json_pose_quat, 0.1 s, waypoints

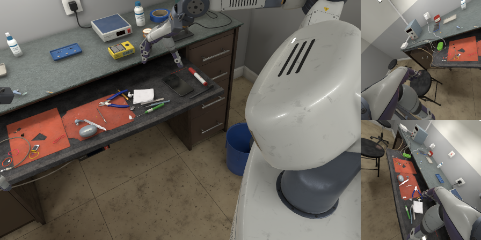R 433 -430 1030, 0 0 -100, 100 0 0, 96, tips 15 -12 123, 21 106 124, 4 106 125, -13 107 122, -28 104 102. L 634 74 1049, 0 0 -100, -100 0 0, 96, tips 15 12 123, 21 -106 124, 4 -106 125, -13 -107 122, -28 -104 102. Base. Camera 144 227 1503, 24 -65 -72, -95 -30 -5
{"right": {"position": [0.433, -0.430, 1.030], "rotation": [0.000, -0.707, -0.707, 0.001], "gripper": 0.096, "thumb": [0.015, -0.012, 0.123], "index": [0.021, 0.106, 0.124], "middle": [0.004, 0.106, 0.125], "ring": [-0.013, 0.107, 0.122], "little": [-0.028, 0.104, 0.102]}, "left": {"position": [0.634, 0.074, 1.049], "rotation": [0.000, -0.707, 0.707, -0.001], "gripper": 0.096, "thumb": [0.015, 0.012, 0.123], "index": [0.021, -0.106, 0.124], "middle": [0.004, -0.106, 0.125], "ring": [-0.013, -0.107, 0.122], "little": [-0.028, -0.104, 0.102]}, "base": [0.000, 0.000, 0.000]}

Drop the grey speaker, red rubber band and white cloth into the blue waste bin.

{"right": {"position": [0.434, -0.429, 1.030], "rotation": [0.000, -0.707, -0.707, 0.000]}, "left": {"position": [0.635, 0.075, 1.048], "rotation": [0.000, -0.707, 0.707, 0.000]}, "base": [-0.009, -0.011, 0.029]}
